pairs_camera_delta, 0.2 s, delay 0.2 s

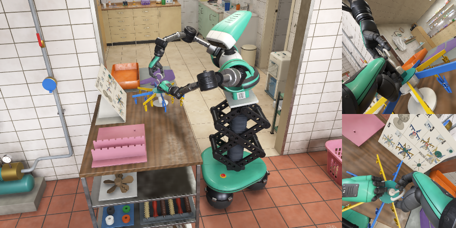R -83 -259 1870, 37 78 49, -92 39 8, 28, tips 8 24 124, 24 68 125, 8 68 125, -10 40 64, -22 39 58. L -59 -164 1898, -42 33 85, 45 89 -12, 0, tips 21 -44 80, 18 -45 124, 6 -44 74, -10 -40 66, -22 -39 60. Base. Camera 907, -4 -87 -49

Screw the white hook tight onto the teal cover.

R: position x=-1 y=-17 z=-7 rotation rx=-0.8 ry=-24.1 rz=-14.0 grip=+8 thumb thumb_x=+7 thumb_y=-5 thumb_z=+0 index index_x=+0 index_y=+7 index_z=+0 middle middle_x=-2 middle_y=+7 middle_z=+0 ring ring_x=+0 ring_y=+0 ring_z=+1 little little_x=+1 little_y=+0 little_z=+1 | L: position x=+1 y=+3 z=+2 rotation rx=-0.5 ry=+0.5 rz=-0.6 thumb thumb_x=+0 thumb_y=+0 thumb_z=+0 index index_x=+2 index_y=+11 index_z=-5 middle middle_x=+0 middle_y=+1 middle_z=+0 ring ring_x=+0 ring_y=+0 ring_z=+0 little little_x=+0 little_y=+0 little_z=+0 | base forward=+0 left=+0 turn_left=+0.0
